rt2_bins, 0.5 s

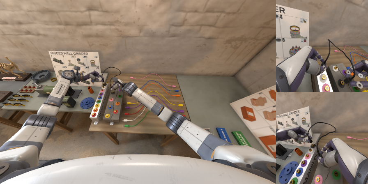R 595 200 114, 3 76 -64, 100 -4 0, 2, tips 16 35 124, 17 59 126, 6 45 63, -11 43 56, -22 42 51. L 671 294 131, -3 -76 -64, -100 4 0, 3, tips 15 -34 124, 16 -59 125, 7 -45 63, -10 -43 56, -22 -41 51. Base. Head 0 52. Camera 125 0 655, 62 0 -78, 0 -100 0

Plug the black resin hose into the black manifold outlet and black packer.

0 128 128 125 130 128 128 255 128 128 128 128 128 128 128 128 128 128 128 128 128 128 128 128 128 126 128 128 128 255 128 128 128 128 128 128 128 128 128 128 128 128 128 128 128 128 128 128 128 128
